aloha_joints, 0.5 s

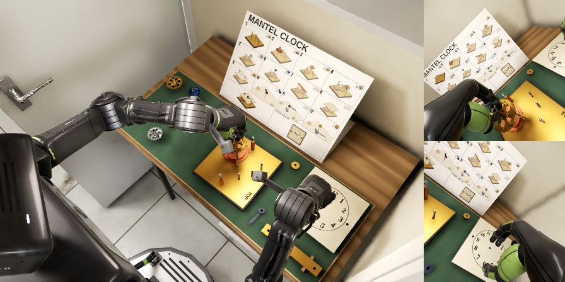R joints 29 17 -2 117 16 -107 9, 497 -255 133, 0 -1 -100, 100 0 0, 42, tips 15 18 124, 24 75 125, 6 75 125, -10 40 66, -21 39 60. L joints 63 14 -59 103 32 -99 56, 508 -5 161, 0 1 -100, -99 15 0, 4, tips 16 -37 124, 24 -55 125, 6 -58 125, -10 -42 56, -22 -41 51. Torso joints 464. Base. Camera 153 -343 1007, 32 39 -87, 68 -73 -8
[1.102, 0.237, -1.030, 1.796, 0.564, -1.735, 0.981, 0.05, 0.016, -0.037, 0.124, 0.024, -0.055, 0.125, 0.006, -0.058, 0.125, -0.010, -0.042, 0.056, -0.022, -0.041, 0.051, 0.508, 0.290, -0.037, 2.036, 0.286, -1.871, 0.161, 0.44, 0.015, 0.018, 0.124, 0.024, 0.075, 0.125, 0.006, 0.075, 0.125, -0.010, 0.040, 0.066, -0.021, 0.039, 0.060, 0.464, 0.000, 0.000, 0.000]

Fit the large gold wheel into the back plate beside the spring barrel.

[1.165, 0.200, -1.097, 1.794, 0.607, -1.742, 1.052, 0.00, 0.016, -0.047, 0.121, 0.023, -0.051, 0.124, 0.006, -0.051, 0.122, -0.011, -0.042, 0.056, -0.021, -0.041, 0.051, 0.505, 0.290, -0.036, 2.036, 0.286, -1.868, 0.160, 0.44, 0.015, 0.018, 0.124, 0.024, 0.075, 0.125, 0.006, 0.075, 0.125, -0.010, 0.040, 0.065, -0.021, 0.039, 0.059, 0.465, 0.000, 0.000, 0.000]
